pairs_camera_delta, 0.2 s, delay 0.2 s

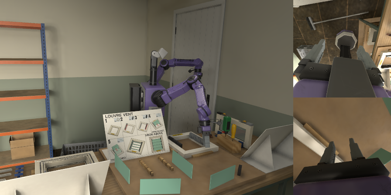R 375 296 1393, 8 100 1, -4 1 -100, 41. L 498 -132 2209, -3 98 22, 14 22 -97, 94. Base. Camera 708, 3 -98 -22

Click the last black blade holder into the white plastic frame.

R: position x=+86 y=+17 z=-77 rotation rx=-11.2 ry=-34.5 rz=-2.6 | L: position x=+0 y=+0 z=+0 | base forward=+0 left=+0 turn_left=+0.0
